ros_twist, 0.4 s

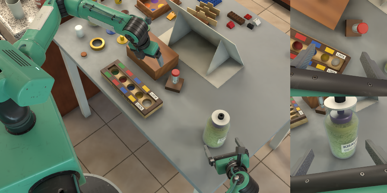R 645 -165 958, 24 87 -44, 97 -23 8, 110. L 558 264 1039, 27 2 -96, 55 -82 14, 96. Base. Camera 179 -531 2085, 22 51 -83, 90 -43 -2

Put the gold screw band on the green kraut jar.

right_twist: {linear: {x: 0.026, y: 0.020, z: -0.016}, angular: {x: 0.33, y: 0.09, z: -0.03}}
right_gripper: {position: 0.110}
left_twist: {linear: {x: -0.078, y: 0.223, z: -0.030}, angular: {x: -0.10, y: 0.11, z: 0.64}}
left_gripper: {position: 0.096}
cmd_vel: {linear: {x: 0.000, y: 0.000}, angular: {z: 0.000}}
